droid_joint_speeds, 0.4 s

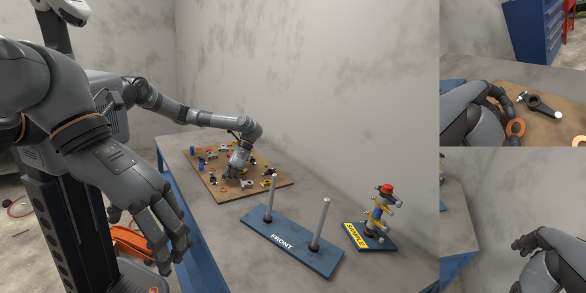R joints 58 88 -32 105 -98 79 -146, 549 -258 331, 0 0 -100, 100 0 0, 96, tips 17 -13 122, 29 106 123, 6 107 125, -18 107 121. L joints 4 57 -2 102 96 -97 -53, 412 353 28, -33 -1 -94, -21 98 6, 12, tips 17 -26 107, 26 -65 109, 6 -44 70, -13 -41 62. Torso joints 688. Base. Camera 743 -440 586, -38 81 -44, 90 44 3

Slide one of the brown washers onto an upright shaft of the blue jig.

[0.01, -0.01, -0.01, -0.01, -0.01, 0.00, 0.00, 0.00, 0.000, 0.000, 0.000, 0.000, 0.000, 0.000, 0.000, 0.000, 0.000, 0.000, 0.000, 0.000, 0.22, 0.06, 0.20, 0.20, 0.01, 0.22, 1.06, 0.89, 0.000, 0.002, 0.002, 0.000, -0.004, 0.001, 0.000, 0.000, -0.004, 0.000, -0.003, -0.001, 0.000, 0.000, 0.000, 0.000]
